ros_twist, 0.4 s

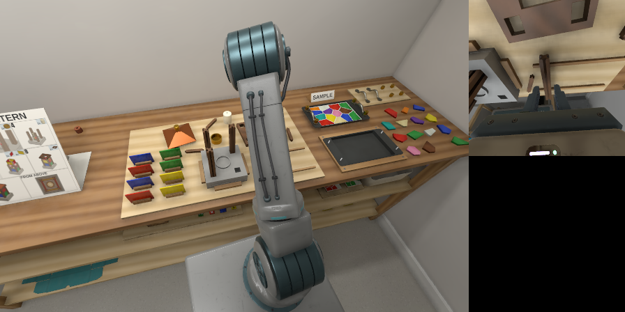R 455 -135 80, -47 3 -88, -6 -100 0, 29. Camera -4 128 682, 59 -18 -78, -29 -96 0

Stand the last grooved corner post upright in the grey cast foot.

twist: {linear: {x: -0.008, y: -0.001, z: -0.016}, angular: {x: 0.00, y: 0.00, z: 0.00}}
gripper: {position: 0.029}
